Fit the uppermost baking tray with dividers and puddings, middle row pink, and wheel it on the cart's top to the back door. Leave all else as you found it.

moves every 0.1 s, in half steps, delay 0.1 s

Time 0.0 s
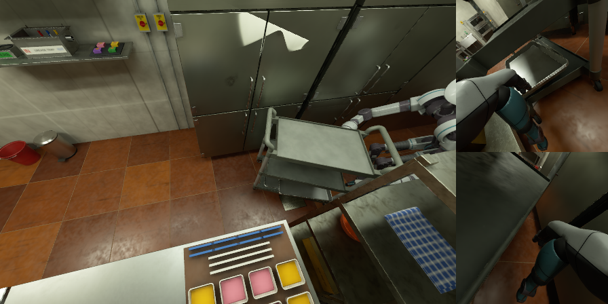C555 R794875527500600499402500522119t521486652i530630654m506630655e909794592 L855890409499600500598501478119t521513652i530370654m506370654e991824409

hold
Re510512492
Re523532479
Re532544470
R499500498e534546463
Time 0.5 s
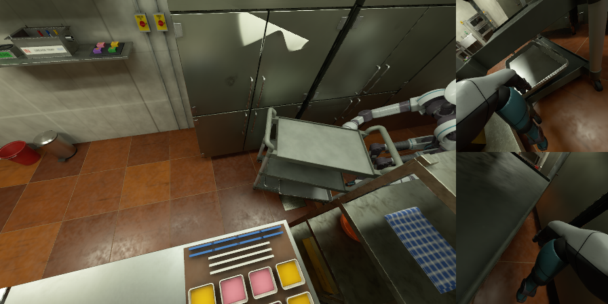C555 R794875527500600499402500522119t521486652i530630654m506630655e912797590 L855890409499600500598501478119t521513652i530370654m506370654e991824409

Re534542458
Re534540457
Re532540453
Re533538448
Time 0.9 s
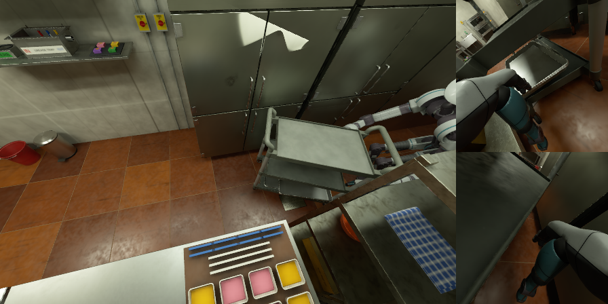C555 R794875527500600499402500522119t521486652i530630654m506630655e919806581 L855890409499600500598501478119t521513652i530370654m506370654e991824409

Re530534447
Re527528448
hold
Re506506487
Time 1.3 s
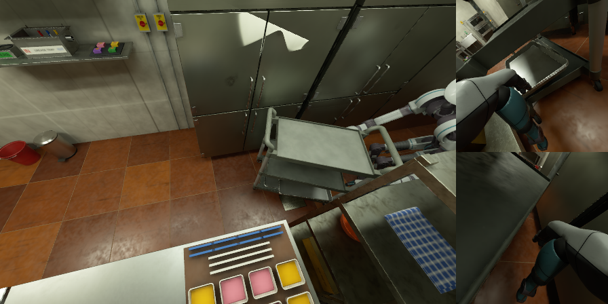C555 R794875527500600499402501522119t521486652i530630654m506630655e925814570 L855890409499600500598501478119t521513652i530370654m506370654e991824409

hold
hold
hold
B499499500
B496495499
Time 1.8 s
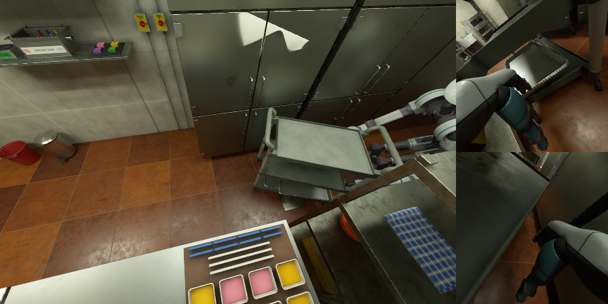C555 R794875527500600499402500522119t521486652i530630654m506630655e926814568 L855890409499600500598501478119t521513652i530370654m506370654e991824409

B492489497
B487483495
B482478493
R503498501 B478474492
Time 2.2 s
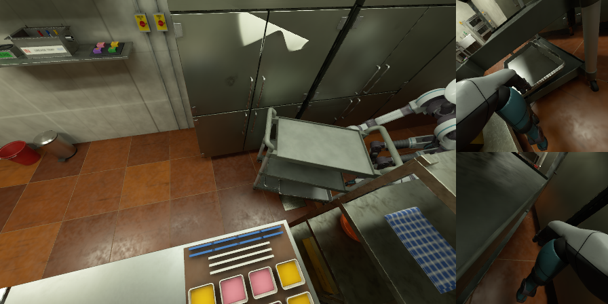C555 R798875532500600499403500523119t521486652i530630654m506630655e931814572 L858890413499600501597501478119t521513652i530370654m506370654e994824412

B476470491
B474467491
B473465490
B472465490
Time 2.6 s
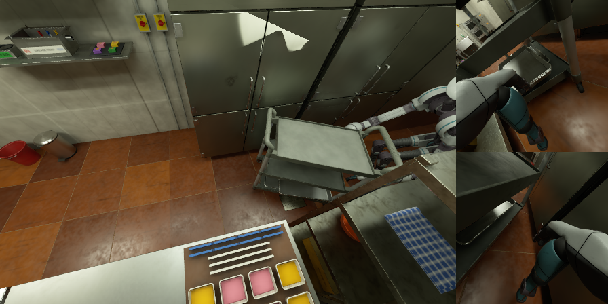C555 R813875547500600499403500525119t521486652i530630654m506630655e946814585 L869890427499600500597501475119t521513652i530370654m506370654e999824423

B472466490
B473467490
B475469491
B478472492
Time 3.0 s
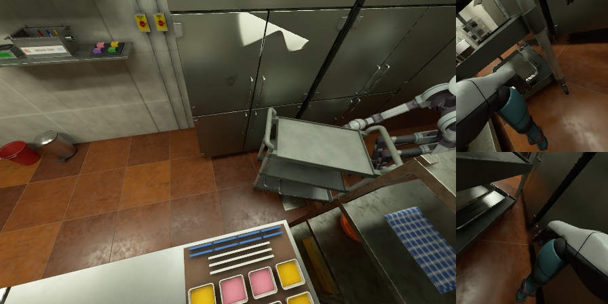C555 R830875565500600499404500528119t521486652i530630654m506630655e964814598 L882890444499600500596501472119t521513652i530370654m506370654e999824435

B481477493
B485482495
B490487497
B495493498
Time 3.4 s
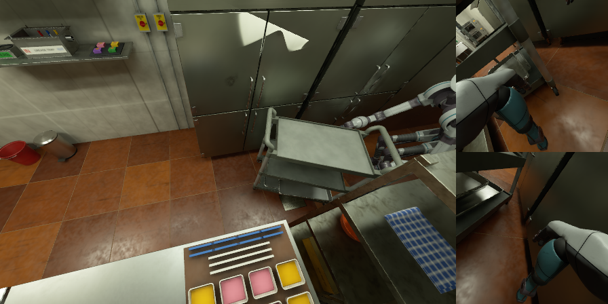C555 R841875576499600499405500530119t521486652i530630654m506630655e977814607 L891890454499600500595501470119t521513652i530370654m506370654e999824443

B497497502
B494497512
B487493526
B479487541
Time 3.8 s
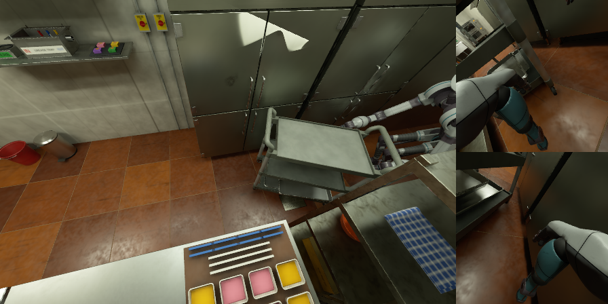C555 R844875576500600499404500529119t521486652i530630654m506630655e979814608 L895890454499600500596501471119t521513652i530370654m506370654e999824444

B473483553
B469480562
B466478569
B464477573
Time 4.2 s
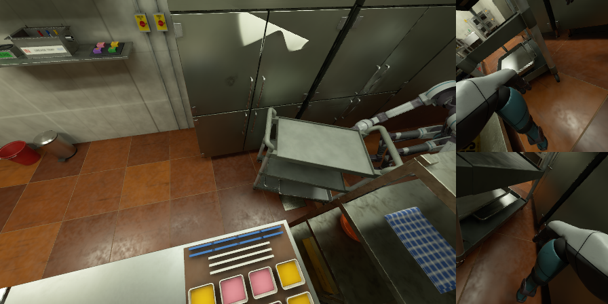C555 R850875553500600499401500517119t521486652i530630654m506630655e979814601 L916890439499600500599501483119t521513652i530370654m506370654e999824446

B464477573
B466478569
B469480563
B473483554
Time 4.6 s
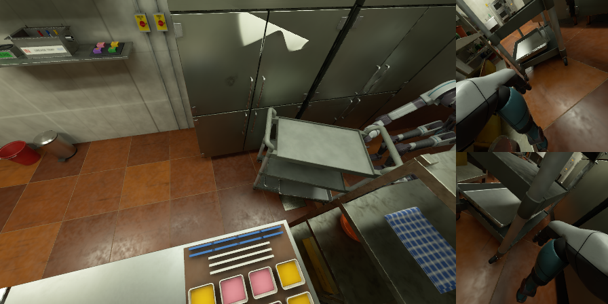C555 R869874512500600499400500493119t521486652i530630654m506630655e983814590 L961890416499600500600501508119t521513652i530370654m506370654e999824456

B479487543
B485491530
B492495516
hold
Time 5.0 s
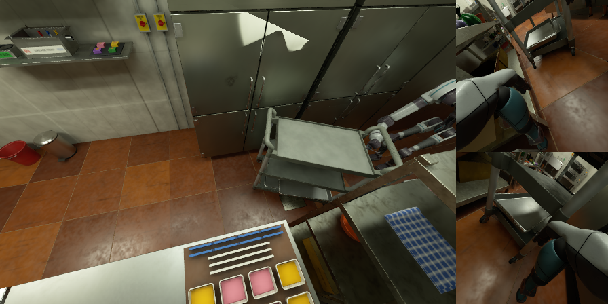C555 R883874492500600499402500480119t521486652i530630654m506630655e986814584 L986890410498600500598501520119t521514652i530370654m506370654e999824466

hold
hold
hold
hold
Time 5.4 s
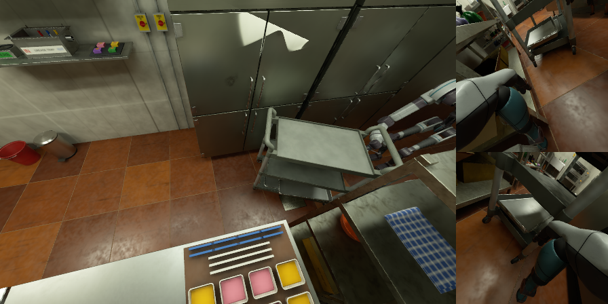C555 R884875490500600499402500478119t521486652i530630654m506630655e986814584 L989890409499600500598501522119t521514652i530370654m506370654e999824467

hold
hold
R512458487499502504500t500502501i500498501m500498500 L475468509499502503500t500498501i500502501m500502500
R527416474499504509500t500505501i500495501m500494500 L450436515500502506500t500495501i500505501m500506500
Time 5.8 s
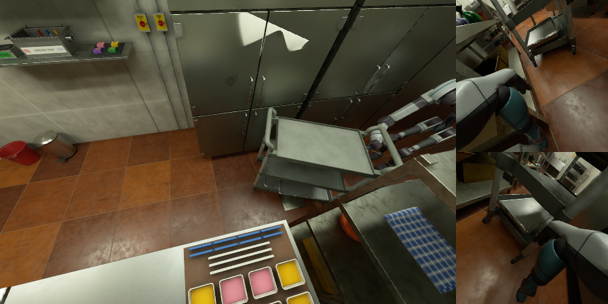C555 R885874490500600499402500479119t521487652i530630654m506630655e986814584 L989890409499600500598501522119t521514652i530370654m506370654e999824467

R532396470499504509500t500508501i500492501m500491500 L441422518500504506500t500492501i500508501m500509500
R532400470501504508500t500510501i500491500m500490500e501500491 L441426518500504506500t500490501i500509500m500510500e464510493
R531400468501504508500t500510500i500490500m500490500e495496487 L441426518498504507500t500490500i500510500m500511500e461510497
R531400468501504508500t500511500i500490500m500489500e497496480 L441424518501504508500t500489500i500510500m500511500
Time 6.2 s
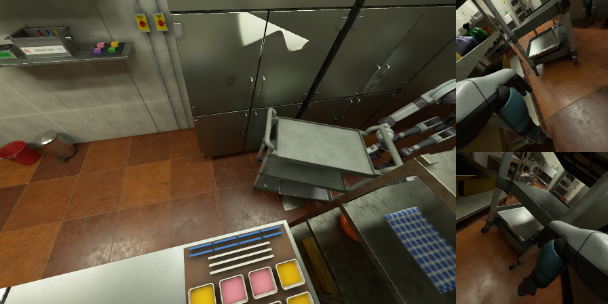C555 R891852483493600498402492481102t522497653i530619655m506620654e988816583 L976873413494600500598506519102t522503653i530381655m506380654e999825465

R530398471501506508500t500511500i500490500m500489500e495494474 L443424518501504508500t500489500i500510500m500511500
R529400469501506508500t500511500i500489500m500489500e492492471 L443426518500502506500t500489500i500511500m500511500
R531400468501504508500t500501500i500501500m500499500e491490467 L441426518498502507500t500499500i500499500m500501500
R532400470501504508500t500511500i500494500m500497500e489488463 L441426518498504507500t500489500i500506500m500503500
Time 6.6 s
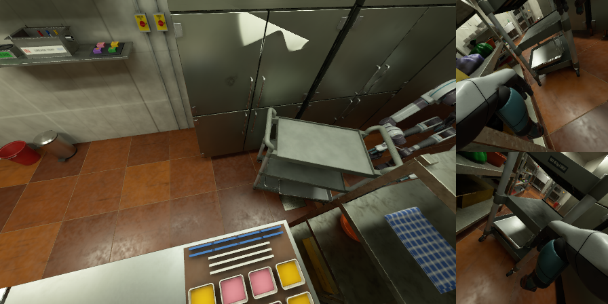C555 R897833477487599498402487485079t522508653i530607655m506608654e987815578 L964859416489599499598511517079t522492653i530392655m506393654e999827463

R532400470501504508500t500499500i500499500e488484460 L442426516500504506500t500501500i500501500
R529400469501504508500t500503500i500496500m500495500e481478462 L442426516501504508500t500497500i500504500m500505500
R531400468501504508500t500501500i500497500m500495500e455464475 L443426518501504508500t500499500i500503500m500504500
R532402470501504508500t501517498i500490499m500495499e446456479 L443426518500504506500t501483498i500510499m500504499
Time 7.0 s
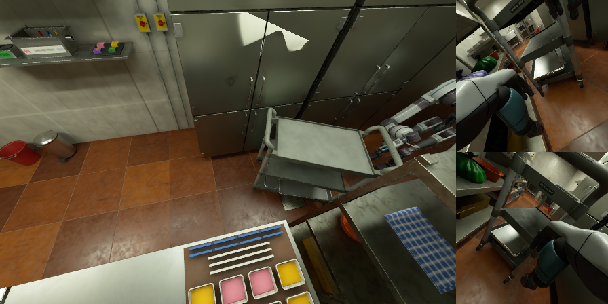C555 R904811471480598498403480488072t522512653i530604655m506605654e985811571 L951842420484599499598516514072t522488653i530396655m506396654e999828459

R528402471501504508500t500499500i500500499m500499500e438448479 L441424518498502507500t499500500i500500499m500501500
R526404470499504509500t500501500i500498500m500499500e430436482 L441424518499502509500t500499500i500502500m500502500
R521408476501506508500t499493500i500503500m500500501e434434481 L441424514501504508500t499507500i500497500m500500501
R516412480500504506500e440434479 L443424511501504508500
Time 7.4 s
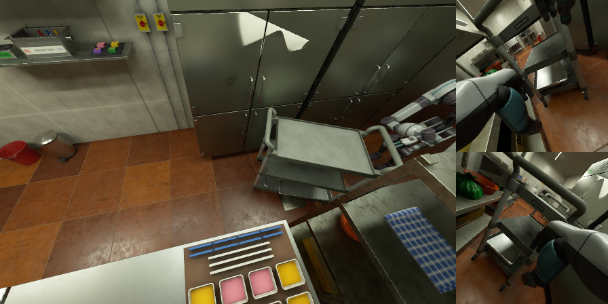C555 R910787464472596499404472492064t522517653i530600654m506601654e972800567 L936824424477597499597523511063t521483653i530400654m506399654e999828456

R509418482500504506500t500498500i500501500e443434482 L442424510501504508500t500502500i500499500
R500420489500504506500e443430488 L441422508498504507500
R492426494500504506500e447430493 L440420504498504507500
R486432496500504506500e461444490 L439418502501504508500
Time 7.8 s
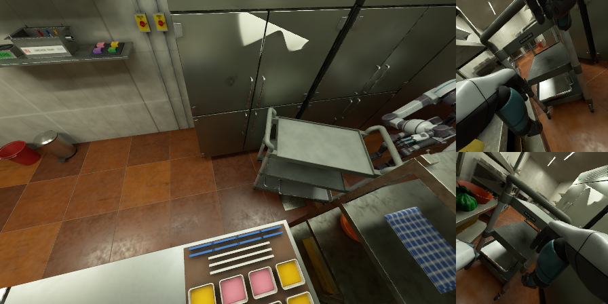C555 R912769460466594500406466495066t521514653i530601654m506601655e959786563 L923807426472596499596527508066t521485653i530399654m506399655e999825451

R479436501498502505500e475458490 L441416499501504508500
R474440505498502505500e480466492 L441416499499504509500
R465446510500504506500e480466498 L440416498499502509500
R460452514500504506500e480468503 L440416493501502508500
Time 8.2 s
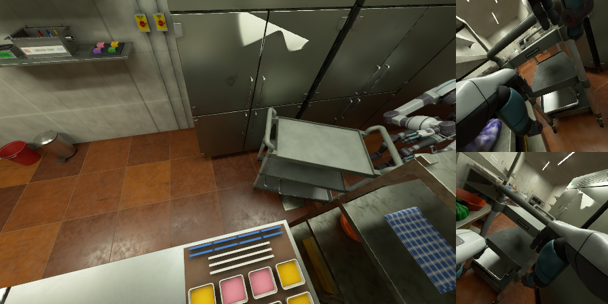C555 R907756461462593500407462497066t521514653i530601654m506601655e952775561 L910788426467594500594533505066t521485653i530399654m506399655e999819446

R453454516500502506500 L440414491499504509500
R450458520500502506500 L440414491499504509500
R448456520498502507500 L439412489499504509500
R450458521498502507500 L439412489499504509500
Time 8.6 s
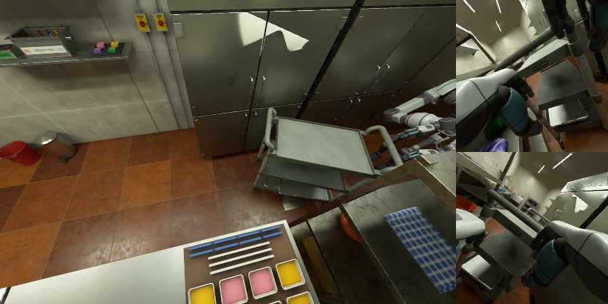C555 R896746465458591501409458499066t521514653i530601654m506601655e948769562 L896770424462592501592538503066t521485653i530399654m506399655e999809441

R450458521500504506500 L439414489499504509500e428446489
R450458520500504506500 L439414489501504510500
R448458520498502507500e480468515 L439414489501504510500
R448458520498502507500e481468517 L439414489499502509500
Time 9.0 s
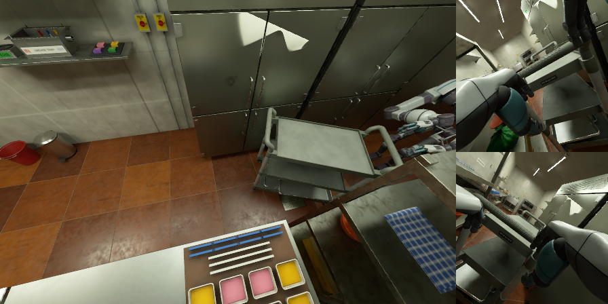C555 R886737469455589502411455501066t521514653i530601654m506601655e944763564 L884753422457590502590543500066t521485653i530399654m506399655e999797438

R450458521500502506500e484470514 L440412491499502509500
R452458519500502506500e487470511 L440412491499504509500
R450458520498502507500 L441414489499504509500
R452460519498504507500 L444420490499504509500
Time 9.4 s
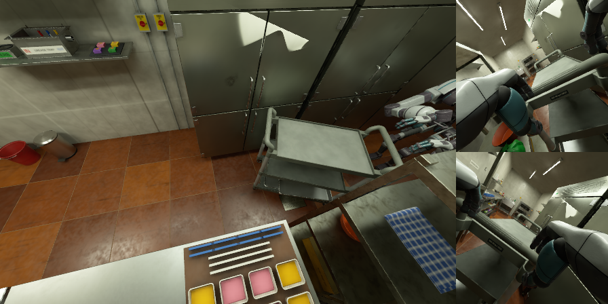C555 R874727473451587502413450503066t521514653i530601654m506601655e940756567 L868731420451587503587549497066t521485653i530399654m506399655e991782435

R470476512 L465450495498502507500
L489484498
hold
hold
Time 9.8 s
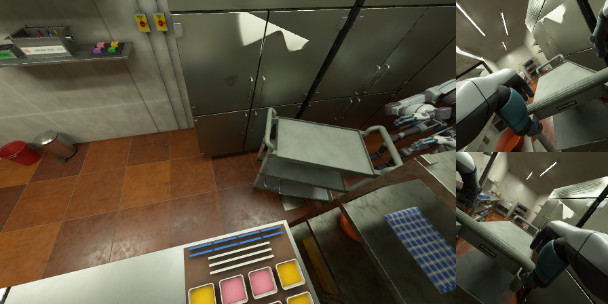C555 R868722476449586503414449505066t521514653i530601654m506601655e939752568 L862722419449586503586551495066t521485653i530399654m506399655e984772434

hold
hold
hold
R484506501 L463506479
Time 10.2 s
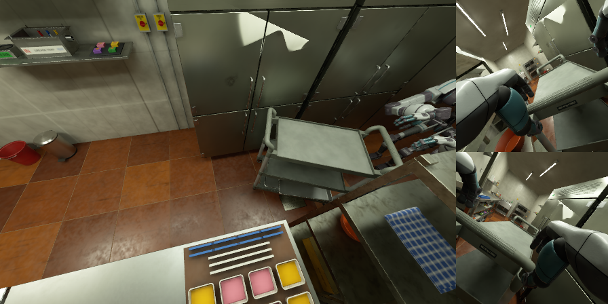C555 R868722476448586503414448505066t521514653i530601654m506601655e939752568 L862723419448586503585552495066t521485653i530399654m506399655e985772435

R465514502 L426512458
R453522504 L412520454
R450526503501498502500e498500511 L415526462501500502500
R448534503e498504513 L422534476
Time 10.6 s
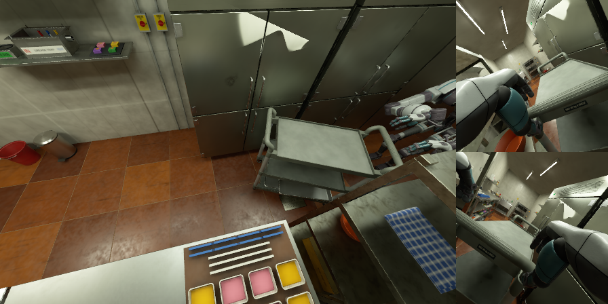C555 R861726476449586503414449505066t521514653i530601654m506601655e939753568 L847726411449586503586551495066t521485653i530399654m506399655e980764434

R447542506e501510508 L430542488
R451552504500500500500e505516507 L442550497
R456552502e505516507 L453552499
R466548501 L466548501
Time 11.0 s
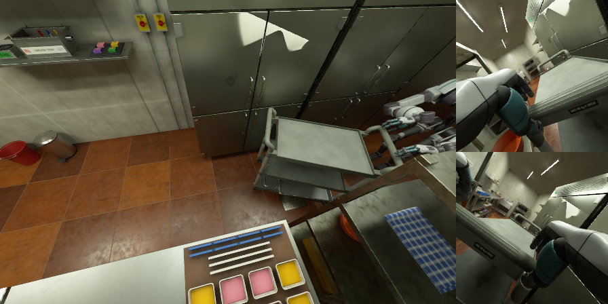C555 R850735477448586503415448504066t521514653i530601654m506601655e939754570 L833735409449586503586552495066t521485653i530399654m506399655e975757436

R475542502 L475542502
R488524502 L485524501
R496506501
hold
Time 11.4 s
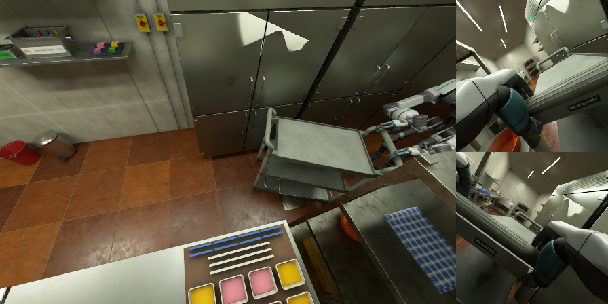C555 R845743477448586503415448504066t521514653i530601654m506601655e940757571 L828743409448585503585552495066t521485653i530399654m506399655e974757438

hold
Rt500502500i500498500m500498499 Lt500498500i500502500m500502499
Rt500505500i500495500m500494499 Lt500495500i500505500m500506499
Rt500505500i500495500m500495500 Lt500495500i500505500m500505500
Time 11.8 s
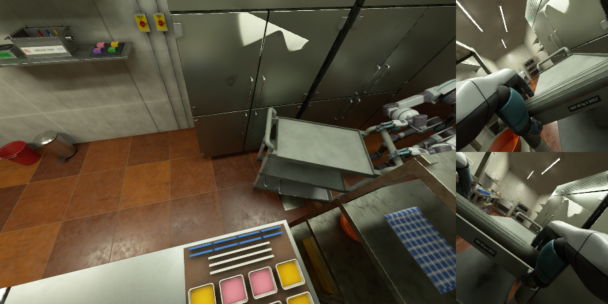C555 R845742477448585503415448504066t521515653i530601654m506601655e940757571 L829742409448585503585552495066t521485653i530399654m506399655e974757438

Rt500505500i500495500m500495500 Lt500495500i500505500m500505500
Rt500504500i500495500m500496500 Lt500496500i500505500m500504500
Rt500504500i500495500m500495500 Lt500496500i500505500m500505500
Rt500504500i500495500m500495500 Lt500496500i500505500m500505500
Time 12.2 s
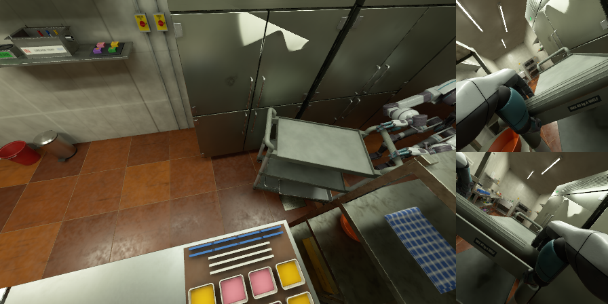C555 R845742477448585503415448504052t522521653i530594654m506593654e940757571 L829742409448585503585552495052t522479653i530406654m506406654e974757438

Rt500504500i500496500m500495500 Lt500496500i500504500m500505500
Rt500504500i500496500m500495500 Lt500496500i500504500m500505500
Rt500504500i500496500m500495500 Lt500496500i500504500m500505500
Rt500504500i500496500m500495500 Lt500496500i500504500m500505500
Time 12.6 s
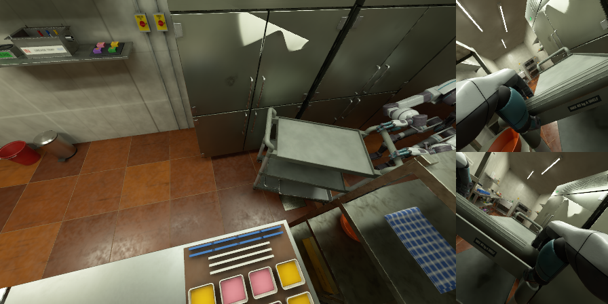C555 R845742477448585503415448504042t522525653i530588654m506587654e940757571 L829742409448585503585552495042t522474653i530412654m506413654e974757438

Rt499504500i500496500m500495500 Lt500501500i500504500m500505500
Rt499504500i500496500m500495500 Lt500501500i500504500m500505500
Rt500505500i500496500m500495500 Li500504500m500505500
Rt500501500i500496500m500495500 Li500504500m500505500
